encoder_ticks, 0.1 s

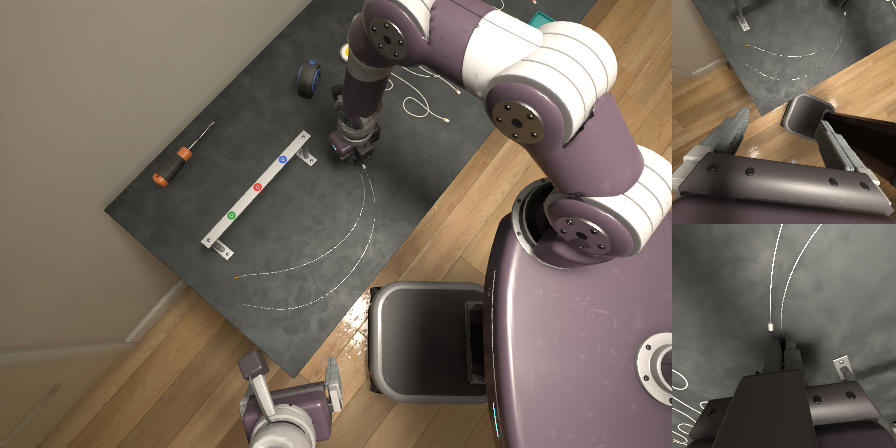R joints 40 58 28 89 0 4 -164, 332 -417 833, 1 -1 -100, 82 57 0, 8. L joints -13 17 32 97 36 36 86, 417 25 1084, -2 -35 -94, -97 -21 10, 94. Torso joints 843. Camera 372 -48 1719, -1 -23 -97, -100 -2 1
2503,2713,2369,3059,2045,2093,180,8,1899,2240,2409,3152,2459,2459,3030,94,843

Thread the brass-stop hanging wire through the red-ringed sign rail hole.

2502,2716,2368,3056,2045,2094,181,9,1899,2240,2409,3152,2459,2460,3030,94,843
